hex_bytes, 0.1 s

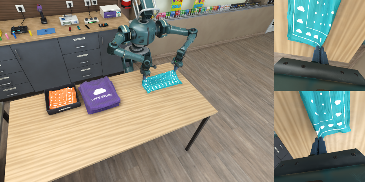R 127 1023 1163, -3 100 5, 43 6 -90, 2. L 445 1023 1313, -2 100 5, -42 -5 90, 2. Base. Camera 1102, 4 72 70, 100 -6 0

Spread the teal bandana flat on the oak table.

80379286783C7FE800FFF7FF86B8657BE7FF802FFF800800800
